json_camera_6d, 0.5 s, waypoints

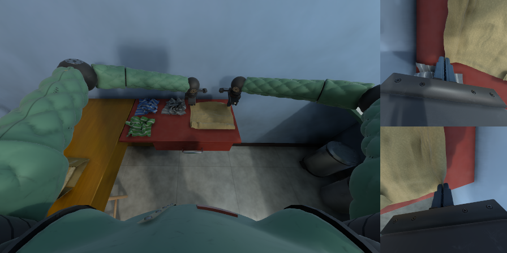R 278 -159 911, 1 38 92, 1 -92 38, 2. L 12 -166 921, 0 33 94, -1 94 -33, 2. Base. Head 0 52. Camera 1434, 0 -61 -79
{"right": {"position": [0.278, -0.159, 0.911], "rotation": [-1.000, -0.007, 0.009, 0.010, -0.925, 0.381], "gripper": 0.002}, "left": {"position": [0.012, -0.166, 0.921], "rotation": [1.000, 0.011, -0.007, -0.013, 0.943, -0.334], "gripper": 0.002}, "base": [0.000, 0.000, 0.000], "head": [-0.001, 0.900]}

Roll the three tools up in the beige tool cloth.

{"right": {"position": [0.278, -0.168, 0.879], "rotation": [-1.000, -0.008, 0.005, 0.010, -0.950, 0.311], "gripper": 0.006}, "left": {"position": [0.013, -0.177, 0.888], "rotation": [1.000, 0.012, -0.006, -0.013, 0.950, -0.310], "gripper": 0.005}, "base": [0.000, 0.000, 0.000], "head": [0.001, 0.899]}
